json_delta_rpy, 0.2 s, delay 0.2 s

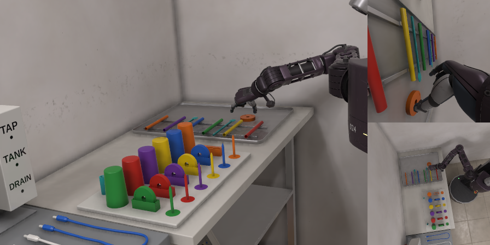R 249 -578 56, -13 -60 -79, 95 -31 9, 50, tips 12 -3 105, 12 82 105, 5 37 62, -8 34 55, -18 33 49. Base. Camera 772 1078 555, -17 -94 -29, -98 20 -9

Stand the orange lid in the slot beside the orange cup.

{"arm": {"position": {"x": -7.4, "y": -11.0, "z": -5.0}, "rotation": {"roll": -2.1, "pitch": 2.0, "yaw": 0.1}}}
